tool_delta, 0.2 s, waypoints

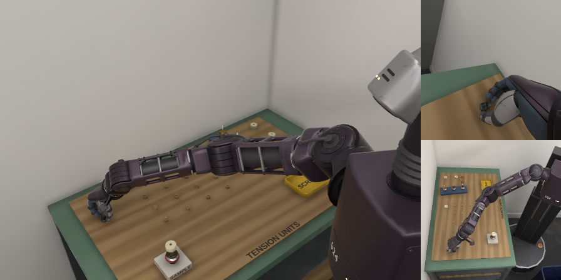R -322 807 768, 0 100 0, -87 0 50, 25, tips 12 20 105, 20 58 105, 5 58 105, -8 34 55, -18 33 50. Base. Camera 837, -1 58 81, 100 2 0

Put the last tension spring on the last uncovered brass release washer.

R500500505500500501490t500506500i500495500m500495500r500500500l501501499 B500500500
